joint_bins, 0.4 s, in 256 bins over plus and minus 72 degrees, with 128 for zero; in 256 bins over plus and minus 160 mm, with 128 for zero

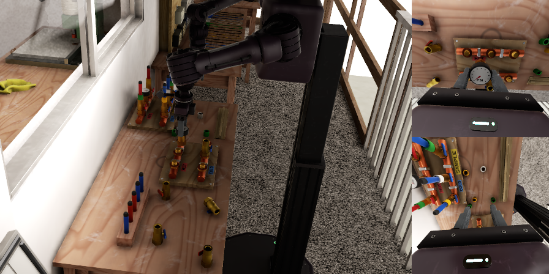R joints 78 73 -96 116 -76 -11 41, 380 -319 255, 0 0 -100, -100 -1 0, 46. L joints 75 20 -104 98 -73 -16 -16, 386 38 187, 0 0 -100, -5 -100 0, 49. Torso joints 934. Base. Camera 188 1592 1097, 6 -86 -51, -99 -10 6

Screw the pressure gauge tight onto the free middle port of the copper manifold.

128 128 128 128 128 128 128 107 131 115 124 115 132 135 132 90 128 128 128 128
